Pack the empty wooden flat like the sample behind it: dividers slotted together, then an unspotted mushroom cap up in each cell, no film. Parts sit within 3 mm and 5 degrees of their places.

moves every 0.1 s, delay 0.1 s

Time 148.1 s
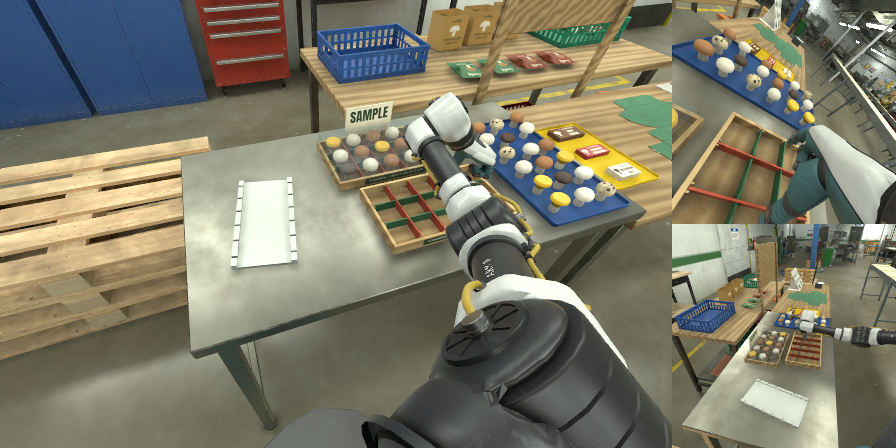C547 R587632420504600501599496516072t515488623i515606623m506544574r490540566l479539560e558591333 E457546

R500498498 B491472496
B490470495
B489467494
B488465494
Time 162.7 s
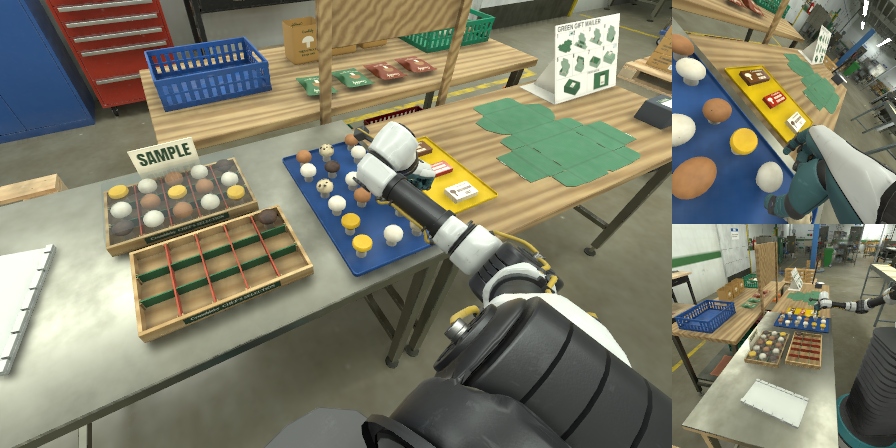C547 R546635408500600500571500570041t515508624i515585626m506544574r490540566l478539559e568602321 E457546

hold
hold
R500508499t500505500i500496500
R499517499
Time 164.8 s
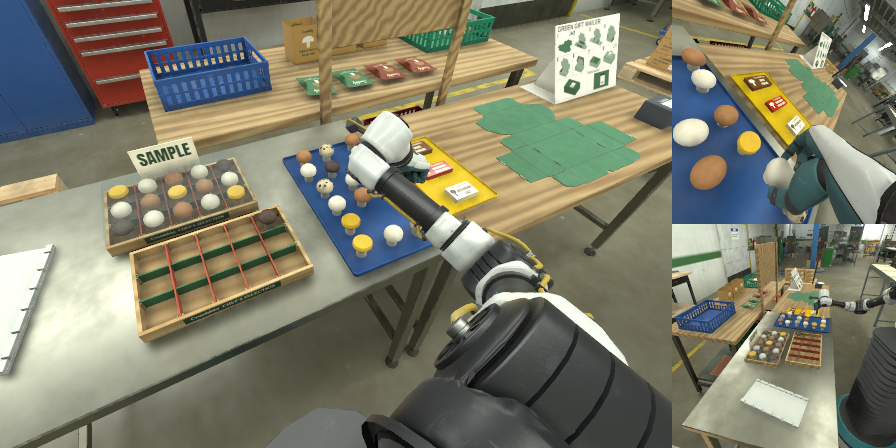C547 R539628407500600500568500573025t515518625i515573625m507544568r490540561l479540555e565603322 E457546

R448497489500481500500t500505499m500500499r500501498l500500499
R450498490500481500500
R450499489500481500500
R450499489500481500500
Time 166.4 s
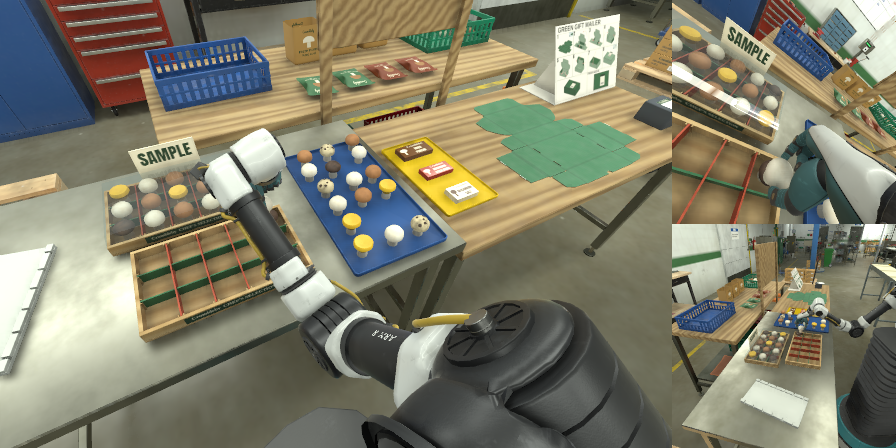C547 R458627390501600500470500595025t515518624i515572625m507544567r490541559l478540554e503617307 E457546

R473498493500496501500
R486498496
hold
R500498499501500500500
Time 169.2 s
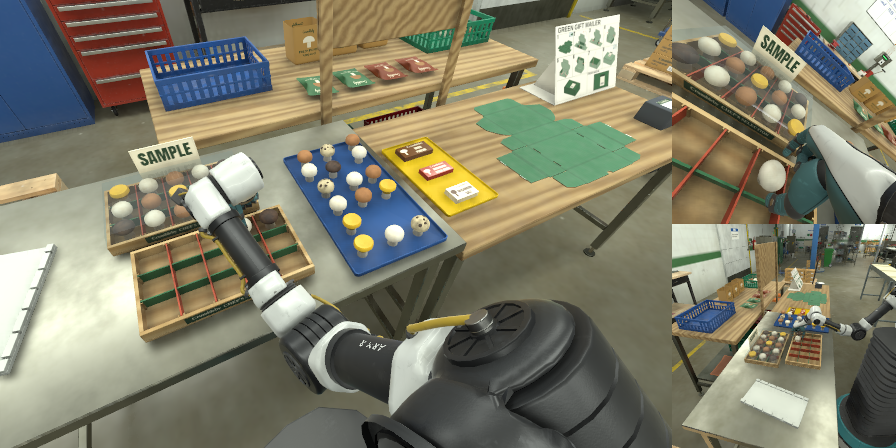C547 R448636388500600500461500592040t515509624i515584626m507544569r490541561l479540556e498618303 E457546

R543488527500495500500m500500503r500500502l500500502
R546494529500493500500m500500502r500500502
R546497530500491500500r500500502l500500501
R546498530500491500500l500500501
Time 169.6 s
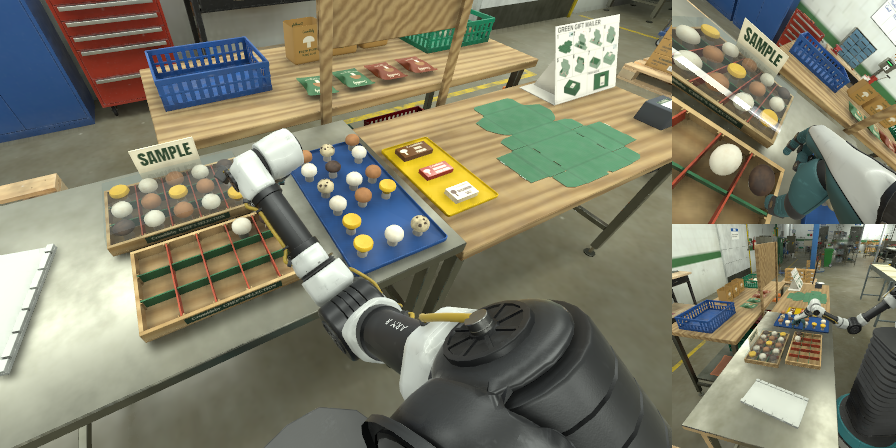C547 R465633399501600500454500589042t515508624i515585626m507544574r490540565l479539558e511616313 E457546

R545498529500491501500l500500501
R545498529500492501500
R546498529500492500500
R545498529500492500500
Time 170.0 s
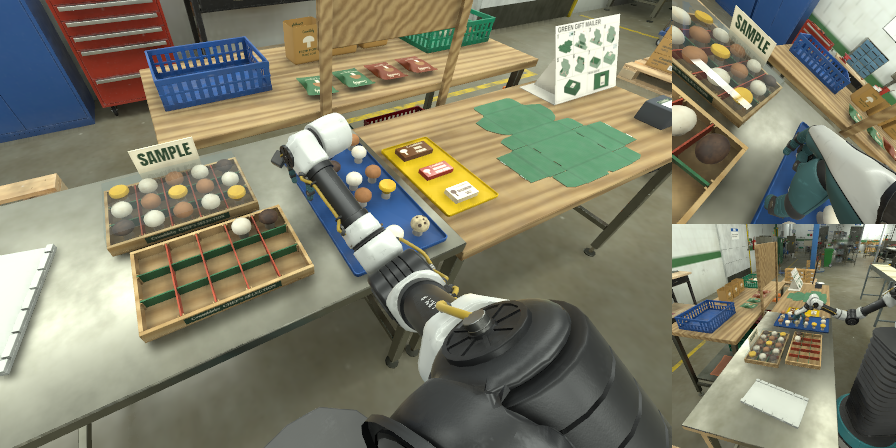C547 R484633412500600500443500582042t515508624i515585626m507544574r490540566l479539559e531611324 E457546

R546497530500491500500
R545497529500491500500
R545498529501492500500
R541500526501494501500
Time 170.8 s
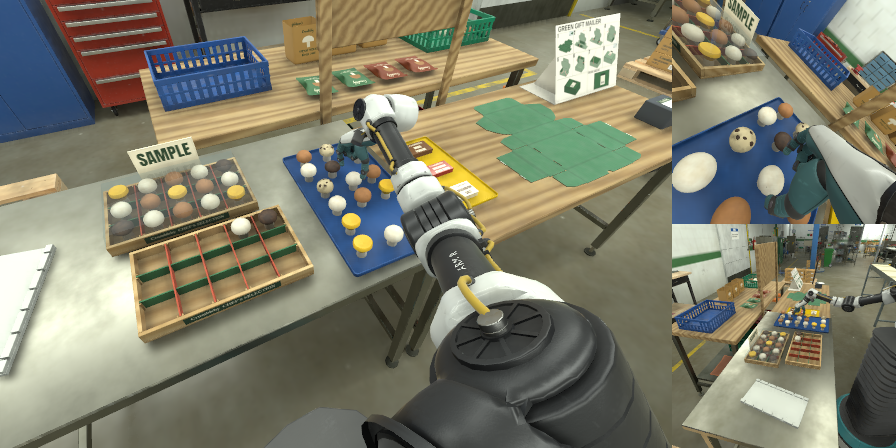C547 R514635433499600499429500571042t515508624i515585626m507544574r490540566l479539559e542592338 E457546

hold
hold
hold
hold
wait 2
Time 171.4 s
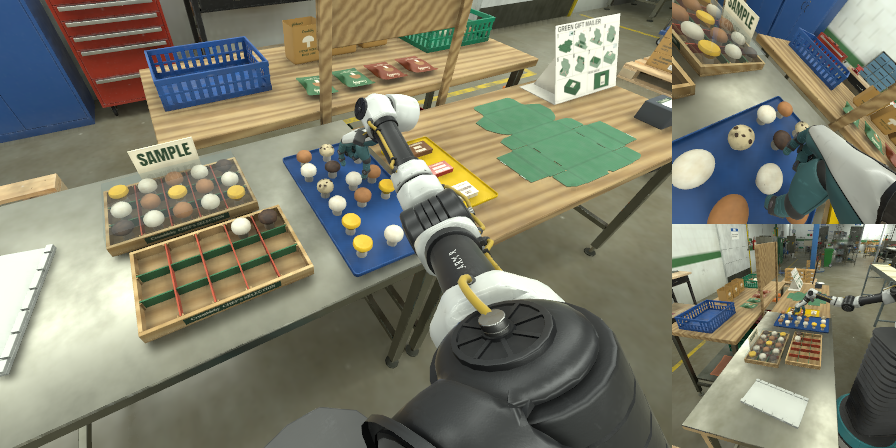C547 R514635433500600499429500571042t515508624i515585626m507544574r490540566l479539559e542591338 E457546

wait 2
R500507497501501500500t500504500i500496500
R500515496
R500516496t500504500i500496500
R500510497t500504500i500495500
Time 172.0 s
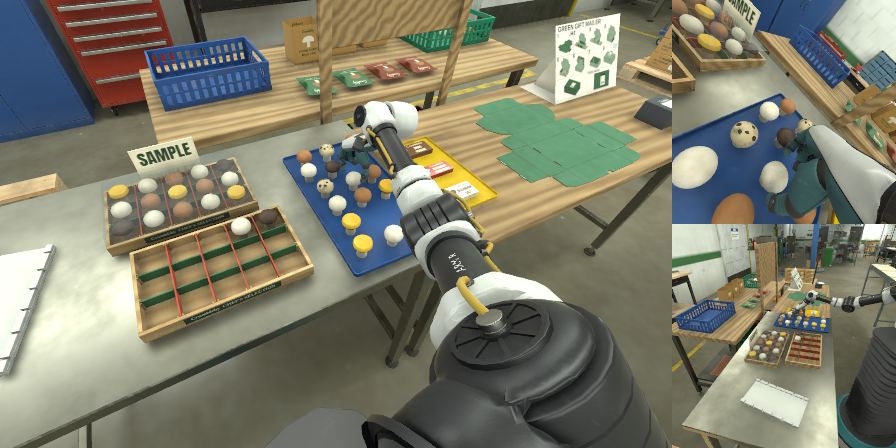C547 R514640433500600500430500571037t515511624i515582626m507544574r490540566l479539559e542592338 E457546

R500504498i500495500
Rt500503500i500495500
Rt500504500i500495500
Ri500495500
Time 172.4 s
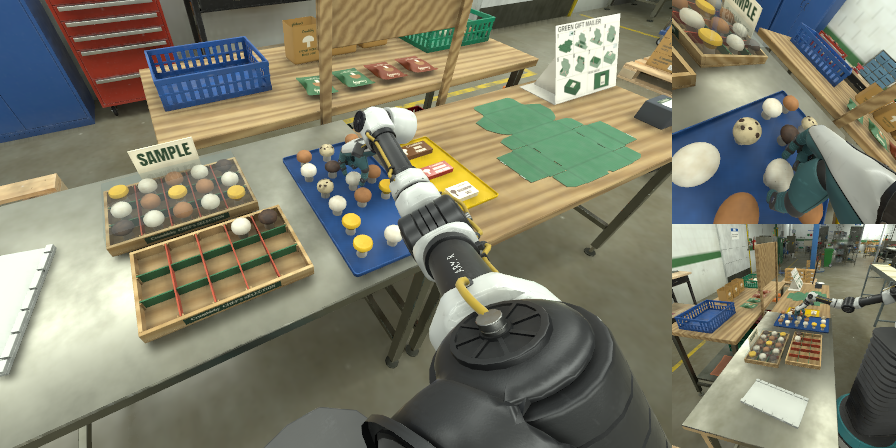C547 R514642433500600500430500571031t515514624i515576626m507544574r490540566l479539559e541593337 E457546

Rt500504500i500494500
Rt501500500i500499500
Rt501505499i501495499m500500499r500500499
R500495498t501506499i501494499m500500497r500500497l501500498
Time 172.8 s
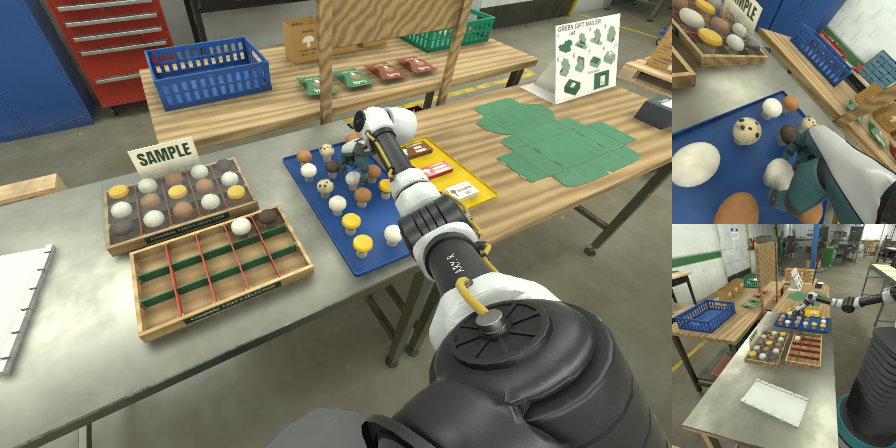C547 R514642433500600500430500571028t515516625i515573626m507544574r490540566l479539559e541593337 E457546

R500486497t500507499i500493499
R499476496i500494499m500500497r500500497l501500497
R494466490500499499500m500500497r500500497
R486463482500498500500m500500497l500500498
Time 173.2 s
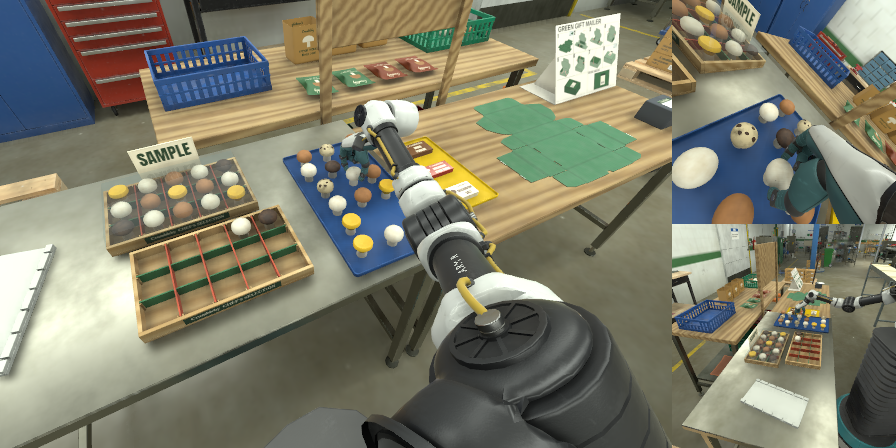C547 R514636432500600500430500571026t515517624i515572625m507544571r490540563l479539557e543593337 E457546

R475472470500496500500m500500497r500500497l500501498
R466485459500493500500
R462495455500492500500
R461498454499491500500m500500499r499501499l500501499
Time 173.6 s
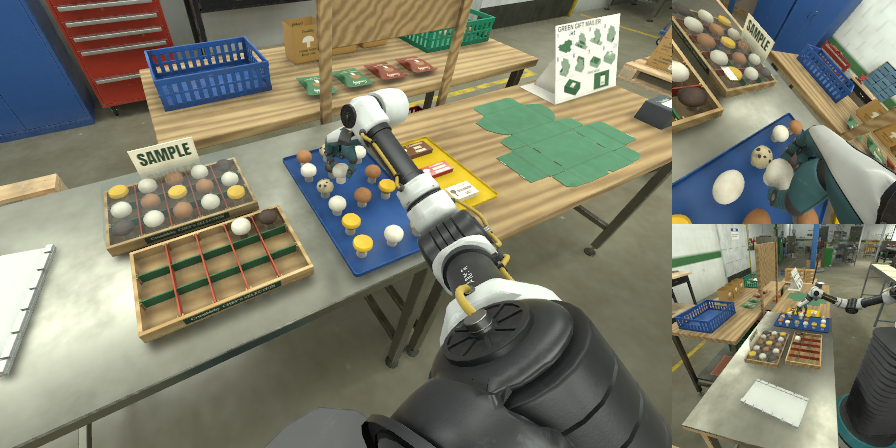C547 R503627420500600501425500566025t515517624i515572625m507544567r491540560l479540554e550597333 E457546

R461499454499491500500
R461499454499491500500
R461499455499492501500
R460499455499492501500
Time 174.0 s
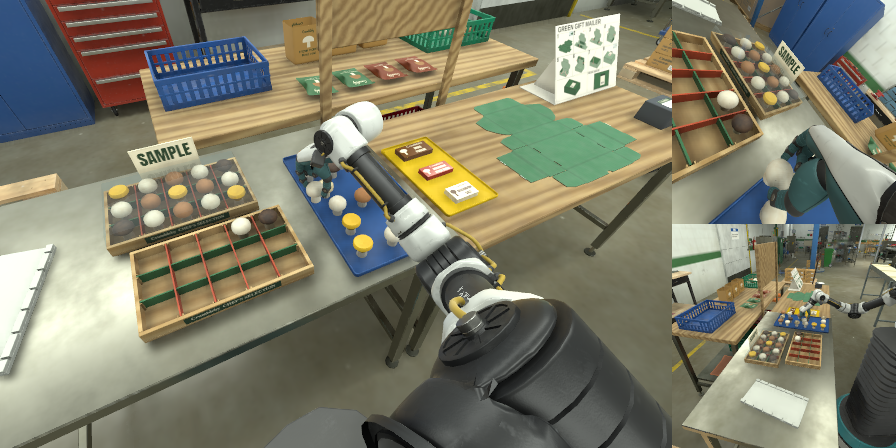C547 R487627401501600500417500556025t515517624i515572625m507544567r490541559l478541554e549605327 E457546

R462499457500492500500
R464499458500492500500
R471498466500495500500
R480498476499497500500
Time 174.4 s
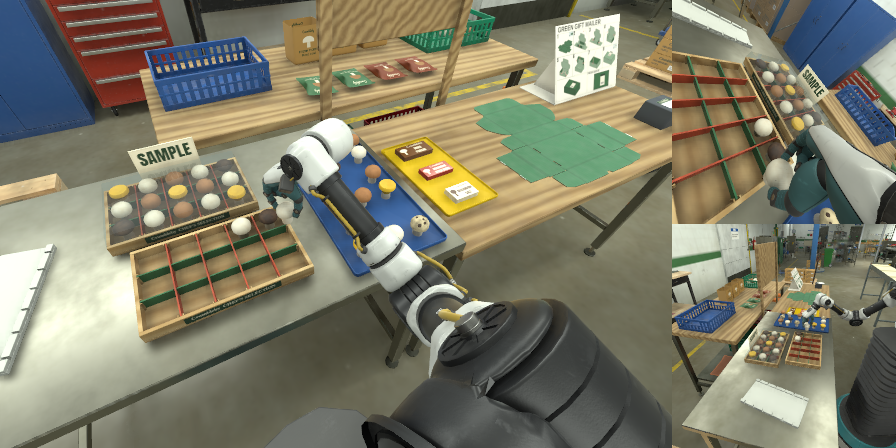C547 R473627384500600500412500547025t515517624i515572625m507544567r490541559l478541554e539615319 E457546

R489498487
hold
hold
hold
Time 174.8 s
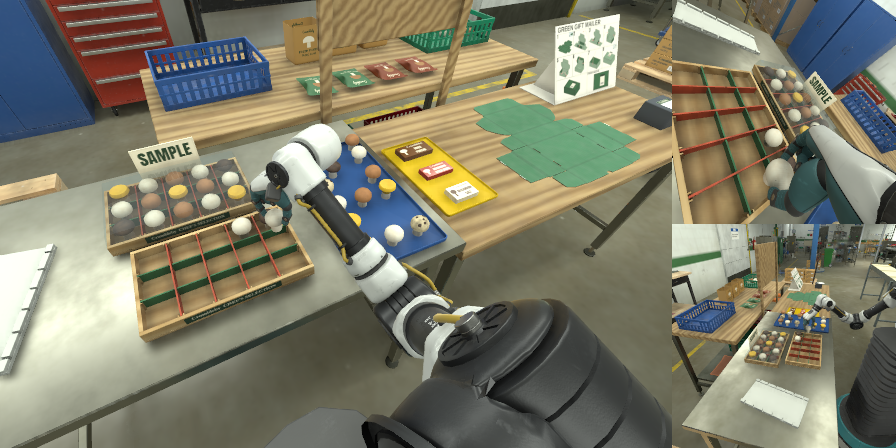C547 R469627380500600500411500546025t515517624i515572625m507544567r490541559l478541554e533618316 E457546

R500498498
hold
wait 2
R500508498
R499519498
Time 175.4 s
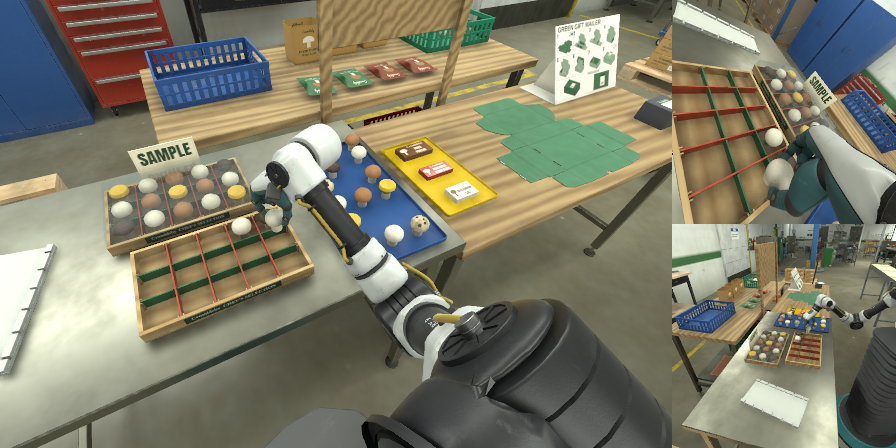C547 R469627380500600500411500546025t515517624i515572625m507544567r490541559l478541554e533618316 E457546

R499527498
R500528498
R500524498
R500516498
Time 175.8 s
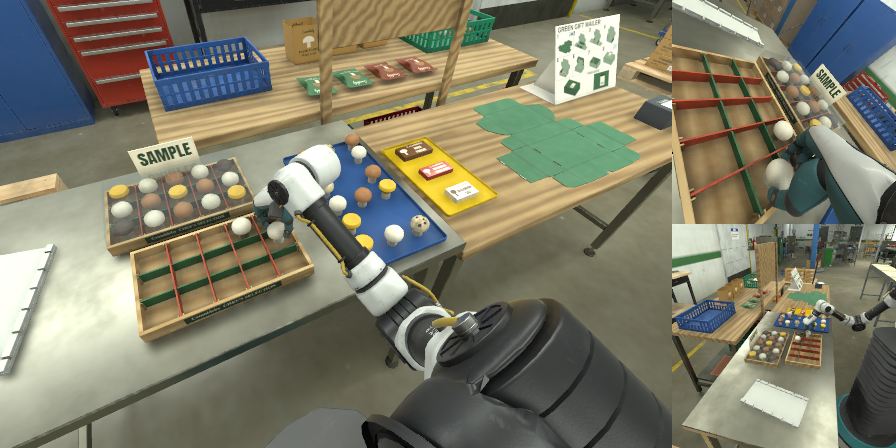C547 R469639379500600499411501546025t515517624i515572625m507544567r490541559l478541554e534621312 E457546

R500506499
R500501499
hold
hold
hold
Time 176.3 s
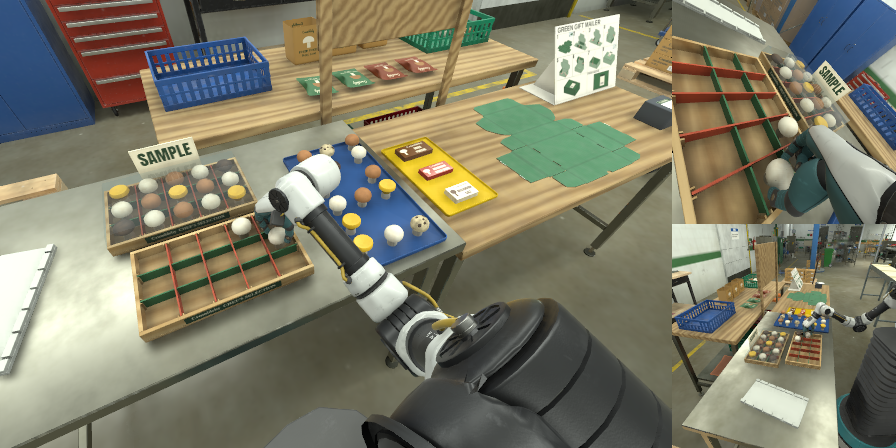C547 R469642379500600499411500546025t515517624i515571625m507544567r490541559l478541554e534622310 E457546

Rt499503500i500497500
R500500499t500501500i500500501
R500499499t500498500i500502500
R500497499t500496500i500504500
R500487500t500489500i500513499m500500502r500500502l500500501
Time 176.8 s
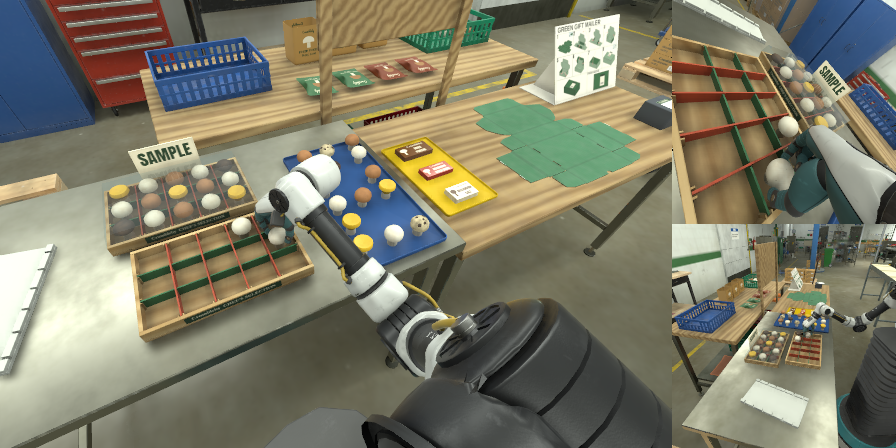C547 R469642379500600499411500546028t515516624i515573626m507544567r490541559l478541554e534622310 E457546

R503477502501501500500i500513500m500500505r500499503
R517475510501503500500t500495500i500509500m500500506r500498503l500500502
R532480519500506500500r500499503
R543488526500512500500m500500503l500500502
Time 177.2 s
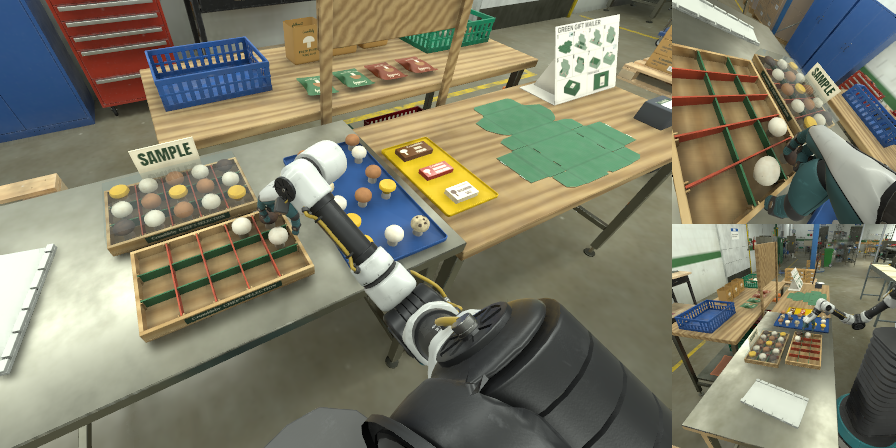C547 R473635382500600500412500548043t515507624i515586626m507544572r490539562l478541555e538619314 E457546

R546494529500517500500t500501500r500500502
R546498528500519500500r500500502l500500502
R546498529500519500500
R545498528501518500500r500501501
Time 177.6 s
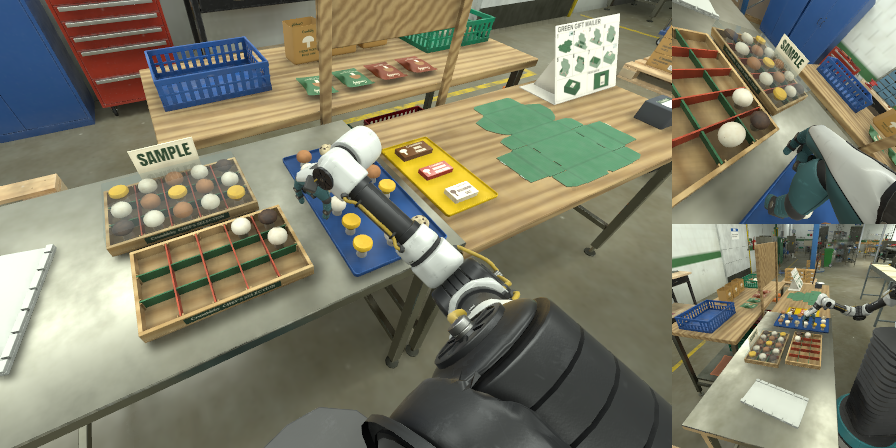C547 R492633394500600500426500568042t515508624i515586626m507544574r490539565l478541557e556610319 E457546

R545498529501518500500r500501501
R545498529500519500500l501499501
R546498529500519500500
R545498528501519500500
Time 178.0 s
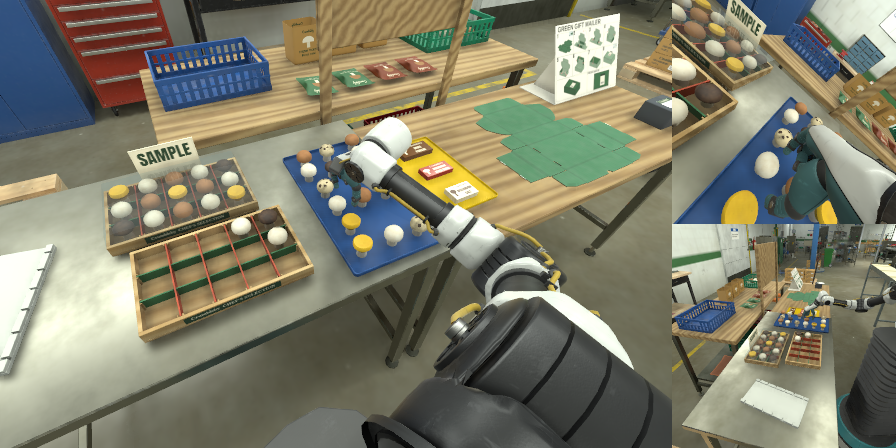C547 R511633407500600500447500585042t515508624i515586626m507544574r490540566l478540558e569600322 E457546

R545498528501518500500l500499501
R544499528501517499500
R540501526500514499500
R531503519500509500500
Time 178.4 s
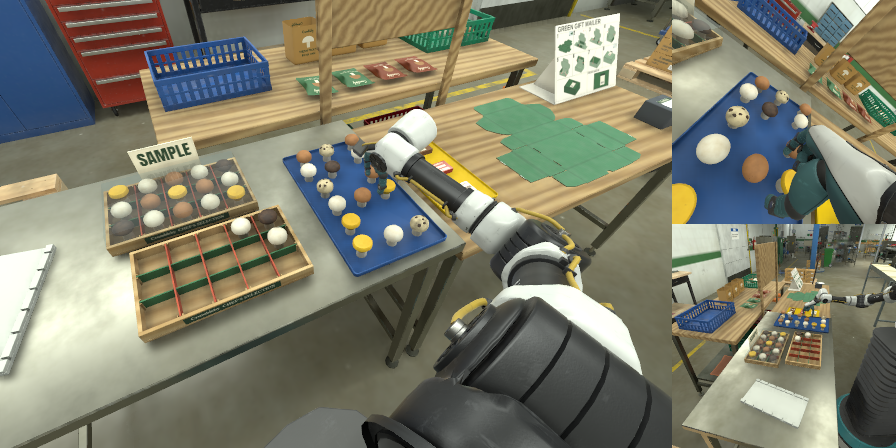C547 R529633419500600500470500595042t515508624i515586626m507544574r490540566l478539559e574592324 E457546

R521505512501504500500
R511503506
R503500501
hold
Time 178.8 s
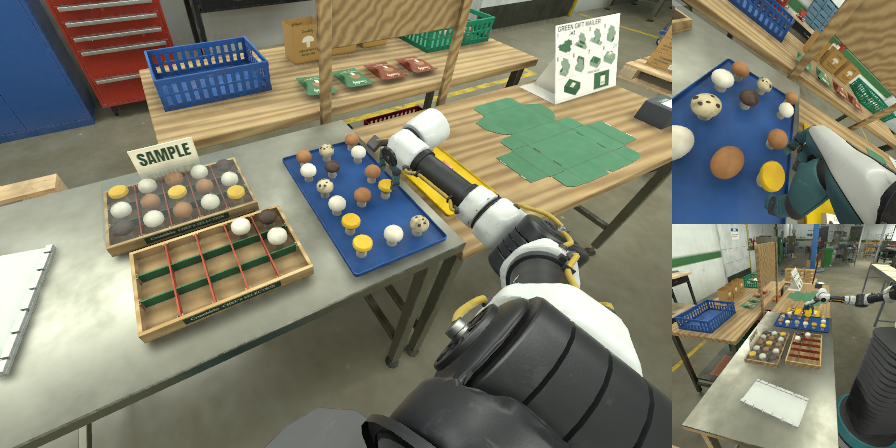C547 R537635425500600500475499597042t515508624i515586626m507544574r490540566l478539559e574591325 E457546

hold
hold
hold
R499506499499500500500t500505500i500496500
R498514499
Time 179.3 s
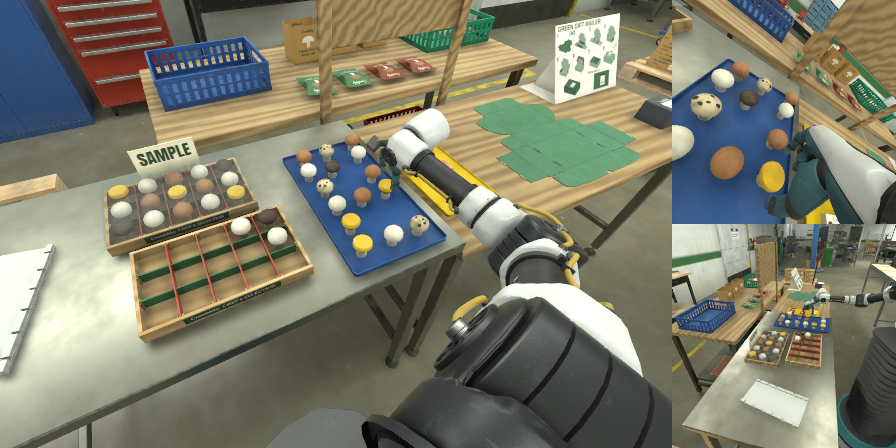C547 R537635425500600501475499597042t515508624i515586626m507544574r490540566l478539559e574591325 E457546

R498515499i500496500
R499509499t500504500i500495500
R500503499
Rt500503500i500495500
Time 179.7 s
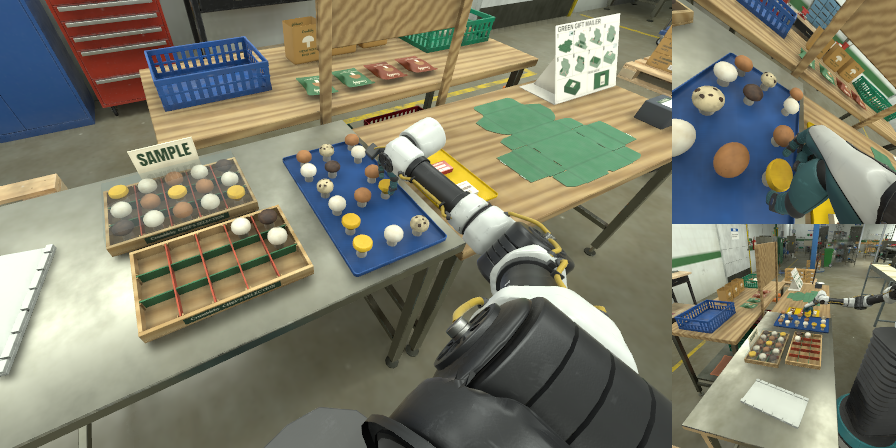C547 R537641425500600500475500597034t515513624i515581626m507544574r490540566l478539559e571595325 E457546

Rt500503500i500495500
Rt500503500i500494500
Rt500504500i500494500
Rt501500500i500498500
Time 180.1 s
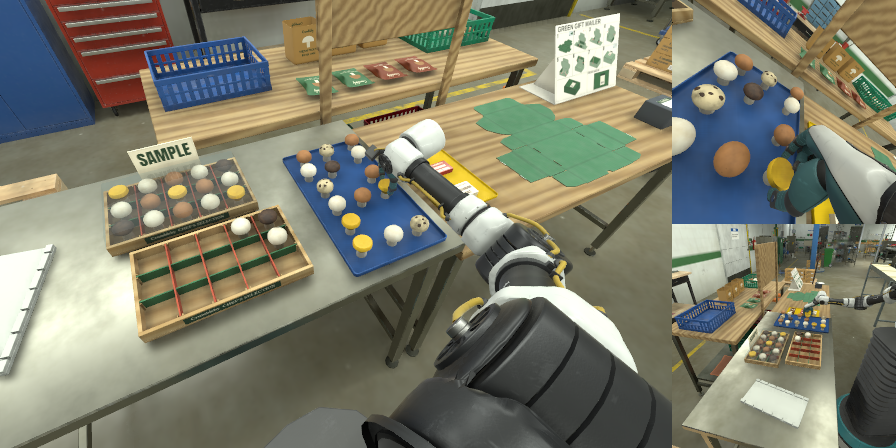C547 R537641425500600500475500597028t515516624i515575626m507544574r490540566l478539559e570595325 E457546

Rt501505500i501495499m500500499r500500499l501500499
R500496499i501494499m500500497r500500497l501500497
R500487499t500508499i501493499
R498477498m500500497r500500497
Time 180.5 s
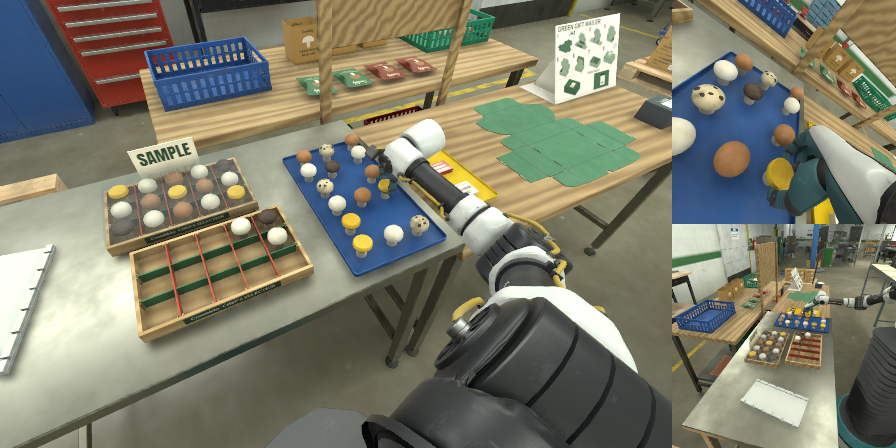C547 R537641425500600500475500597027t515517625i515573625m507544573r490540565l479539558e570595325 E457546

R492467494m500500497r500500497l500500498
R484462489500498500500m500500497l500501498
R470471480500493500500m500500497r500501497
R458484473500489500500
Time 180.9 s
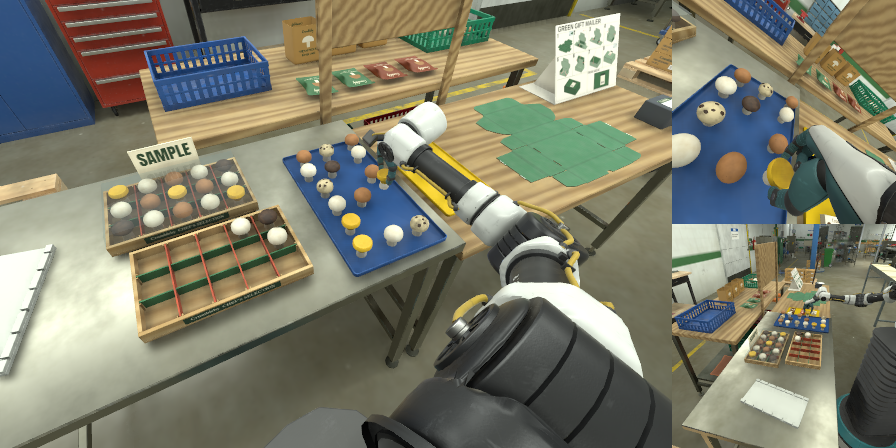C547 R533630423500600500474500597025t515518624i515573626m507544569r490540561l479539555e574590326 E457546

R451495469500486500500l500501499
R450497469500485500500
R450499469499484500500
R451498470500484500500
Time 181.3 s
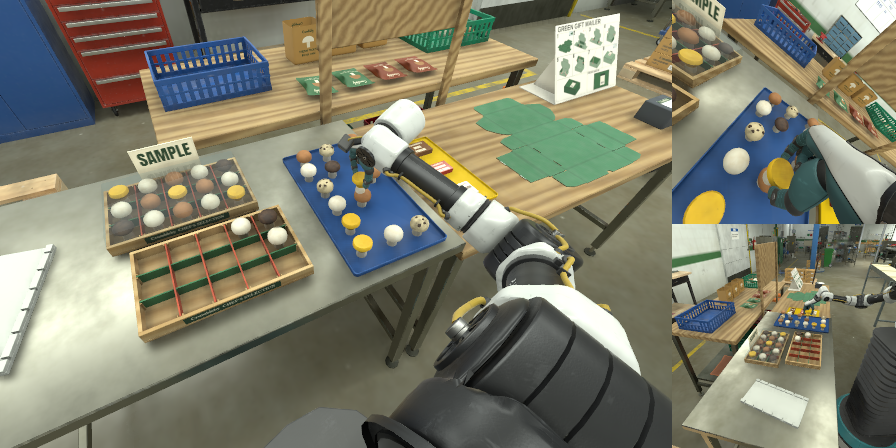C547 R515626411500600500457500590025t515518624i515573626m507544567r490541560l478541554e572594325 E457546

R450499469500483500500
R450498469500483500500
R449498468499483501500
R450498469500484500500
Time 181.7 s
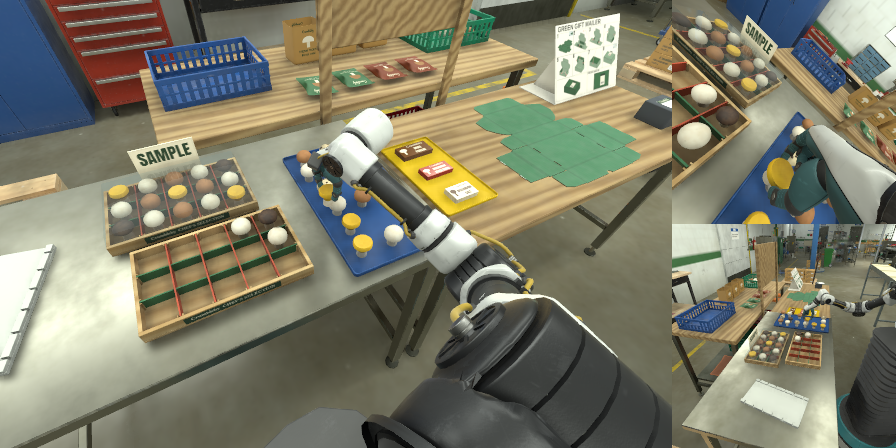C547 R495626399500600500437500578025t515518624i515573626m507544567r490541560l478541554e558606322 E457546

R450499469500484500500
R451498469500484500500
R450498468500483501500
R450498469500484501500
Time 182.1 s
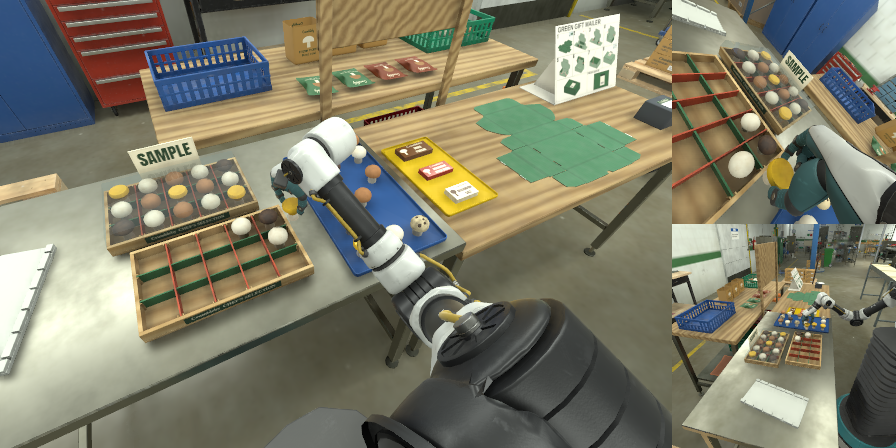C547 R475626386500600500421500561025t515518624i515573626m507544567r490541560l478541554e538616318 E457546

R452499469500484500500
R452498469500484500500
R453498470500486500500
R454498471500489500500
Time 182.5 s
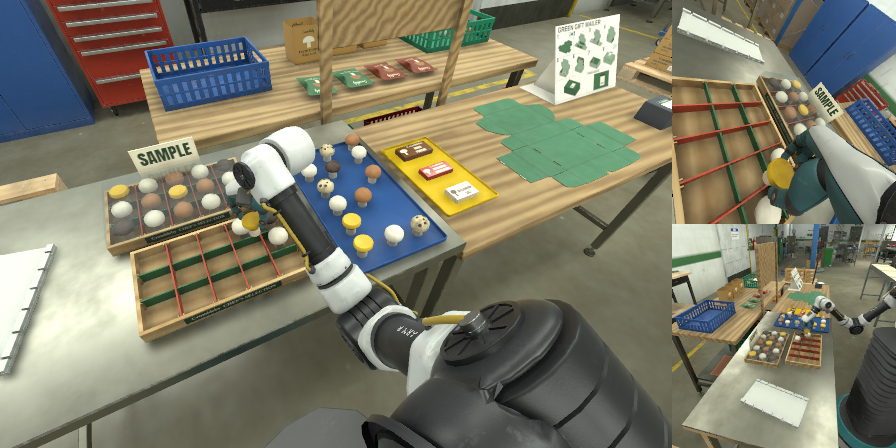C547 R455626374500600500409500541025t515518624i515573626m507544567r490541560l478541554e516620310 E457546

R463499476500493500500
R475498483
R487498491500499500500
hold
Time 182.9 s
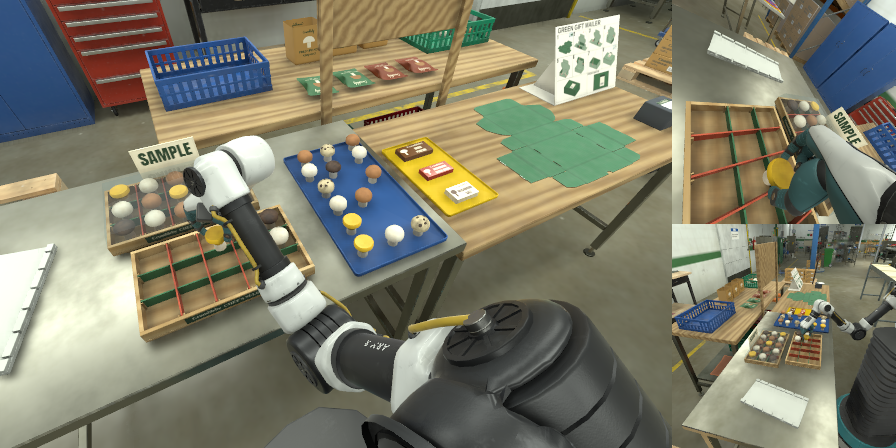C547 R440626364500600500405500531025t515518624i515573626m507544567r490541560l478541554e500618302 E457546

hold
hold
hold
hold
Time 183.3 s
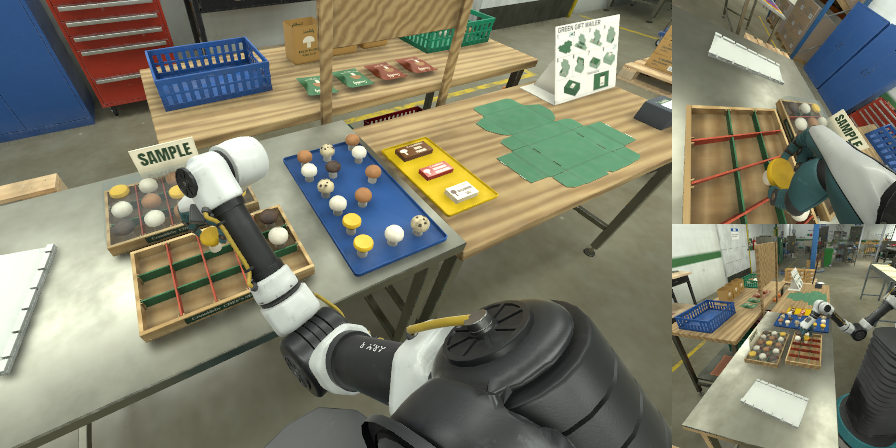C547 R438626364500600500405500530025t515518624i515573626m507544567r490541560l478541554e498618302 E457546

hold
R501508497
R502519496
R503527496
R502529498
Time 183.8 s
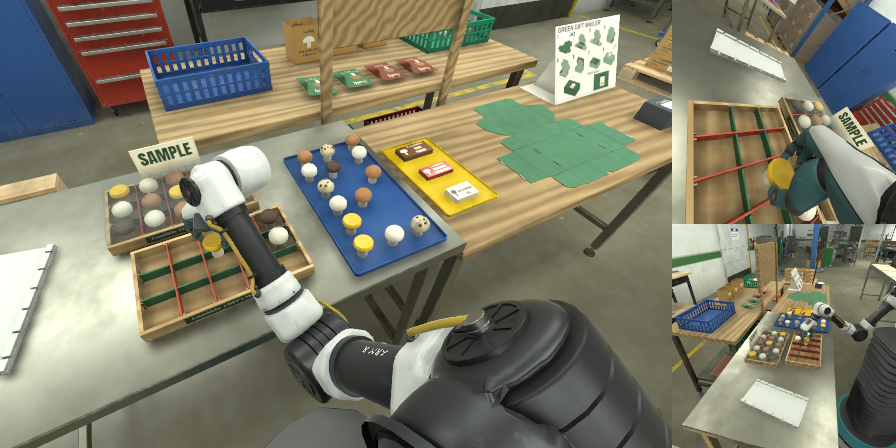C547 R439631363500600500405500530025t515518624i515573626m507544567r490541560l478541554e500620300 E457546

R501524498
R500516498
R499506498
hold
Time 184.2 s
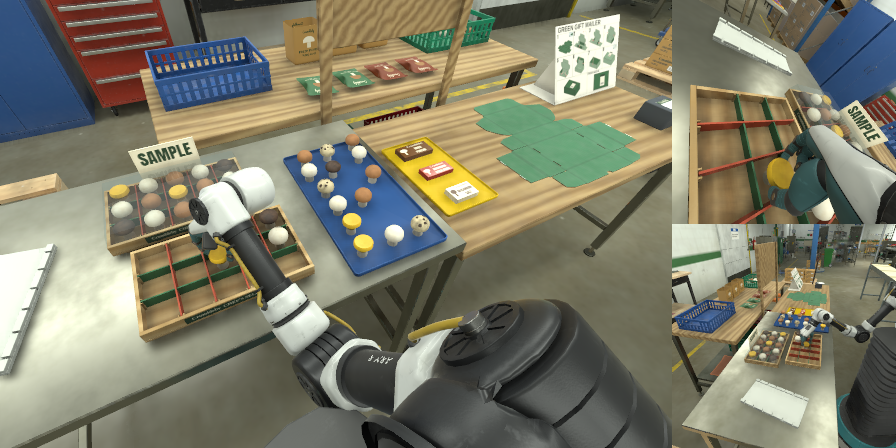C547 R439641363500600500405500530025t515518624i515573626m507544567r490541560l478541554e503622297 E457546

R500499499
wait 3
Rt501503500i500497500
R500500499t500499500i500499500
R500499499t500498500i500502500
R500496499t500496500i500504500
R503487500t500490500i500512500m500500502r500500502l500500501
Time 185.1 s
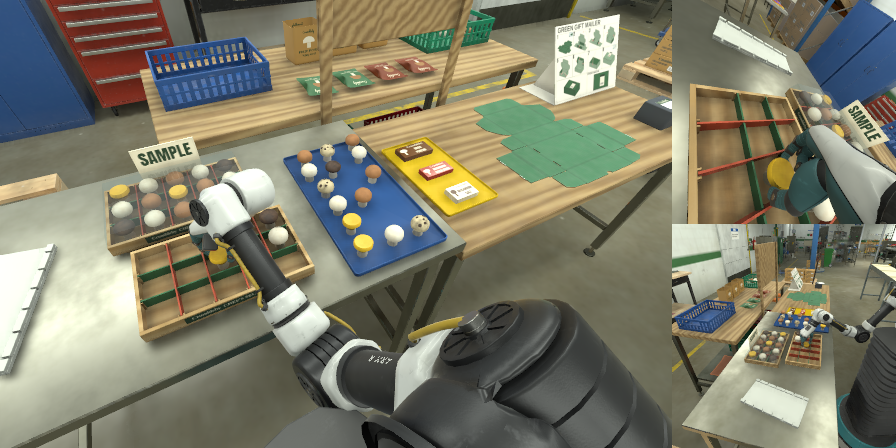C547 R439641363500600500405500530027t515517624i515573626m507544567r490541560l478541554e503623297 E457546

R508478504t500490500i500512500m500500504r500500503l500500502
R523477514500503501500t500494500i500508500m500500505r500500504
R538484524499507502500m500500505
R547492529497512503500r500500502l500500502
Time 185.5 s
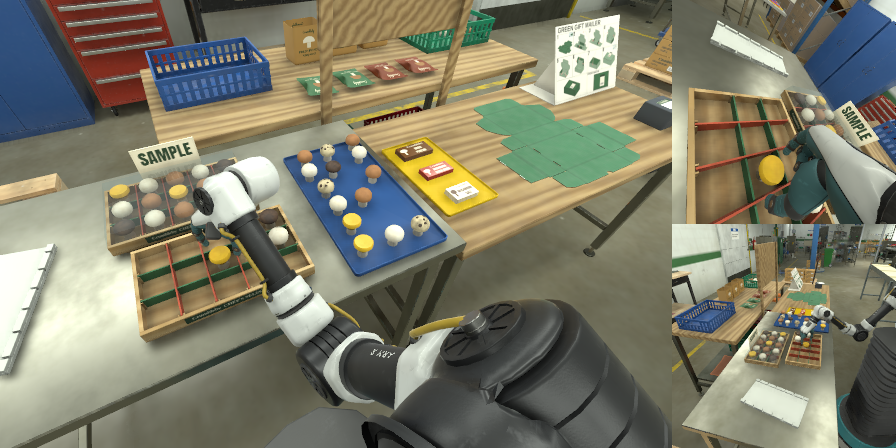C547 R443635366499600500405499532042t515508624i515586626m507544571r490541562l478541556e506622301 E457546

R548496530496516503500r500500502
R547497530496519503500
R546498529497520504500r500500502
R546499528497520504500r500499501l500499501
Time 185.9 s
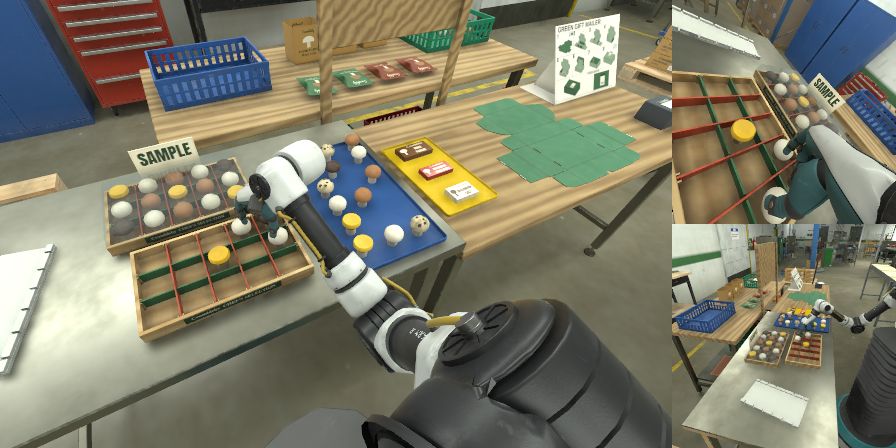C547 R462633378495600496414498551042t515508624i515586626m507544574r490541565l478541557e528620312 E457546

R548499529497520504500
R548498530497519504500l501498502
R547498529496519504500
R547498529496519503500
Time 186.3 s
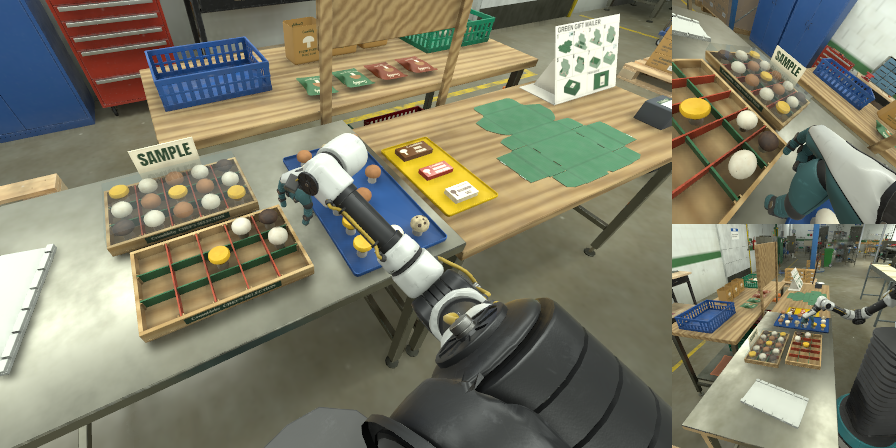C547 R481633391487599494431496573042t515508624i515586626m507544574r490540566l478540559e551613318 E457546

R547499529497520503500
R546499529497520504500
R546499529497519504500
R547499529497517503500
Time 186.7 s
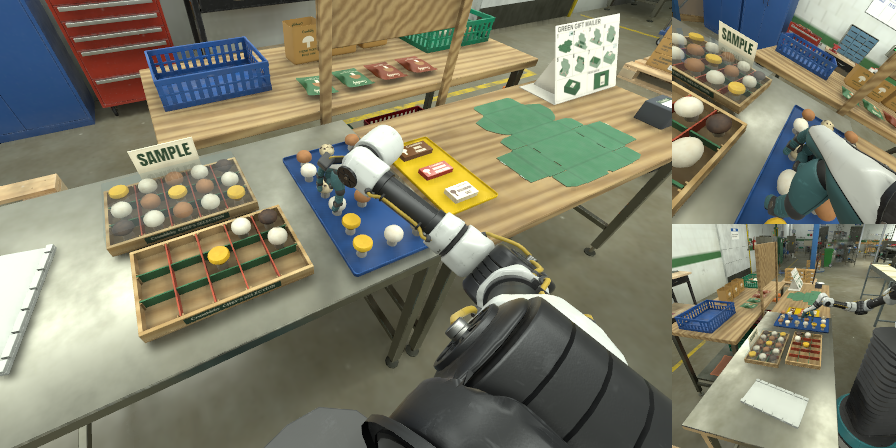C547 R500633403480598492455498589042t515508624i515586626m507544574r490540566l479539560e568601321 E457546

R544500527498514502500
R534503521499509501500
R523505515499505501500
R511503506
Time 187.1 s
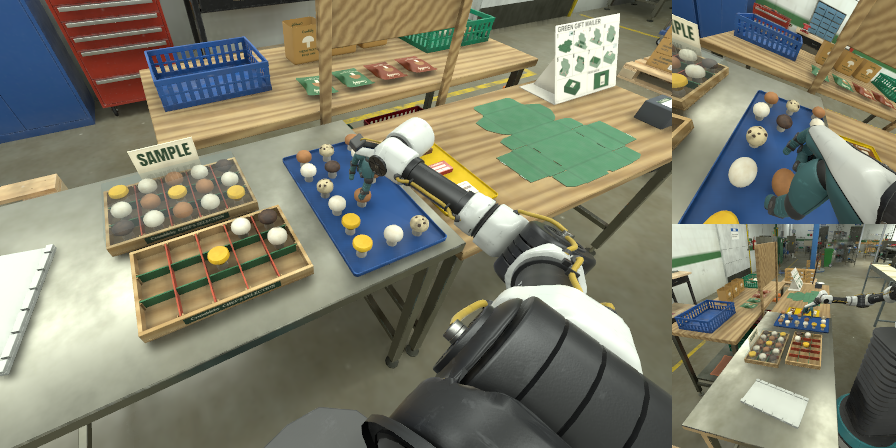C547 R517634415475597493473500596042t515508624i515586626m507544574r490540566l479539560e576592323 E457546

hold
hold
hold
R499499499
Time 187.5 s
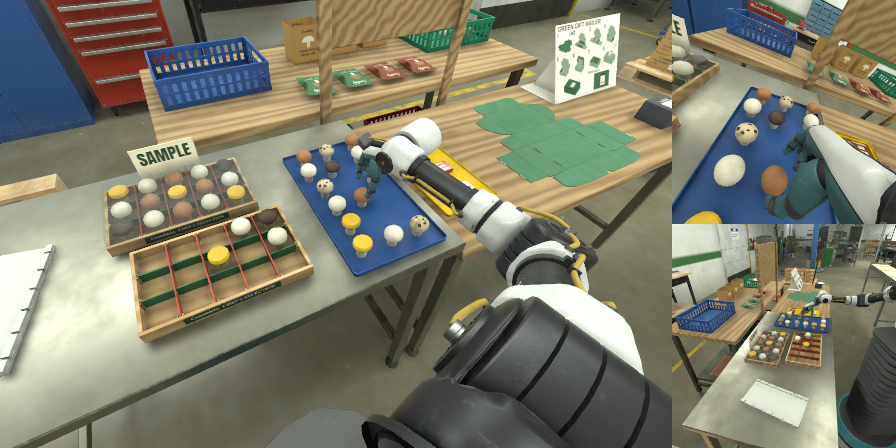C547 R520635417474596493475500597042t515508624i515586626m507544574r490540566l479539560e576591324 E457546

hold
hold
hold
R500508498t500505500i500497500
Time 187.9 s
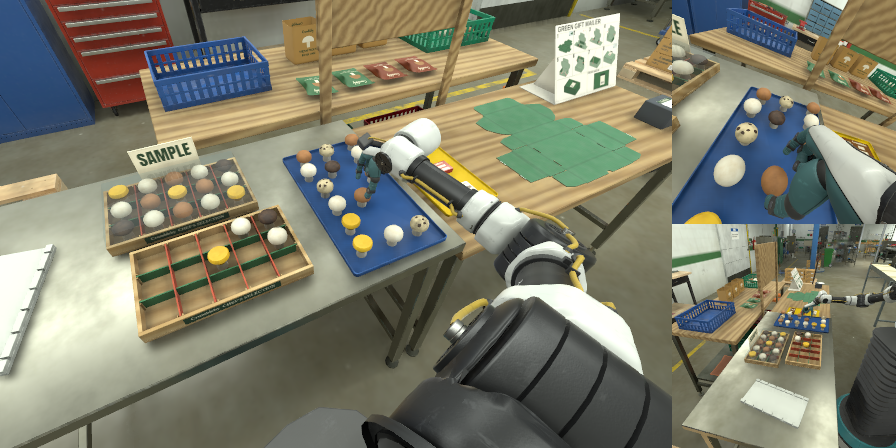C547 R520635417475596493475500597042t515508624i515586626m507544574r490540566l479539560e576592324 E457546

R500516497501500499500
R500517497
R499511498t500504500i500496500
R499505499i500496500
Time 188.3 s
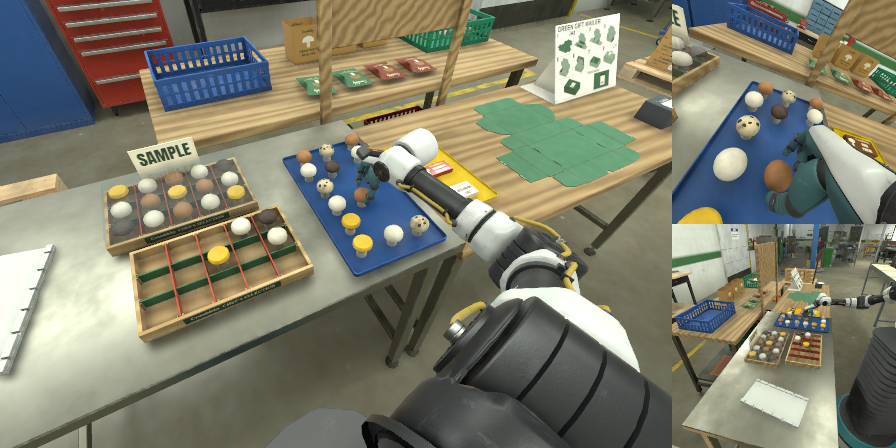C547 R521641417475597494475500597036t515512624i515583626m507544574r490540566l479539560e574595322 E457546

Rt500503500i500496500
R500498499t500503500i500495500
Rt500504500i500495500
Rt500504500i500494500
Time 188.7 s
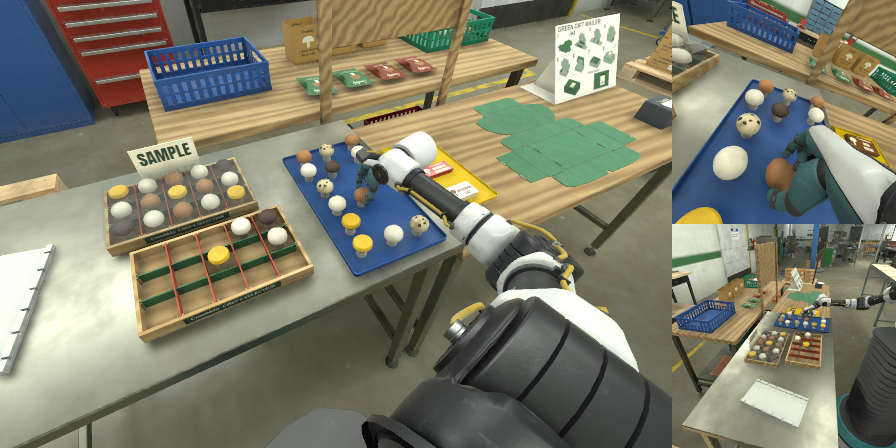C547 R520642417475597494475500597030t515516624i515577626m507544574r490540566l479539560e573596322 E457546

Rt500504500i500494500
Rt500499500i500498499
R500496499t500504500i500495499r500500499l500500499
R500488499t501506499i501494499m500500497r500500497l501500497
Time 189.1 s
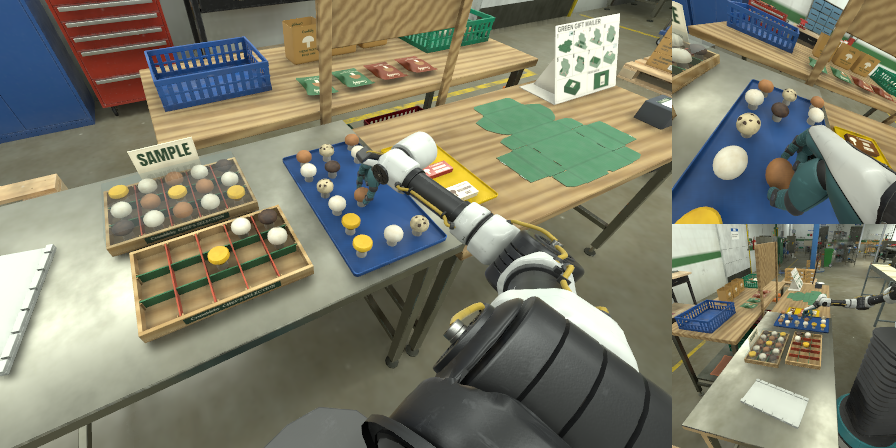C547 R520642417475597494475500597027t515517625i515574626m507544574r490540566l479539560e573596322 E457546

R498478498t501507499
R494467493t501507499i501494499m500500497r500500497
R487462487500498500500m500500497r500500497l500500498
R475471476500494500500m500500497
